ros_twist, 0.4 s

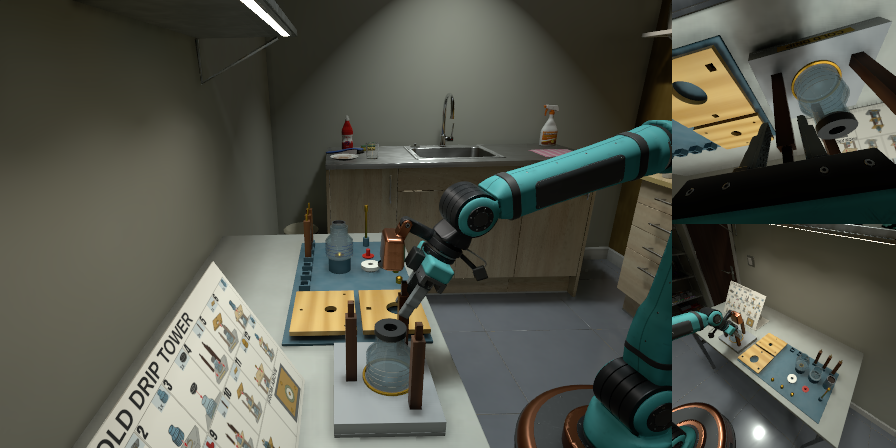R 609 197 142, 48 10 -87, -20 98 0, 37. Camera 586 912 562, 20 -92 -33, -98 -21 -2

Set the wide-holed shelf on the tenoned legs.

twist: {linear: {x: 0.000, y: 0.000, z: 0.106}, angular: {x: 0.00, y: 0.00, z: 0.00}}
gripper: {position: 0.037}
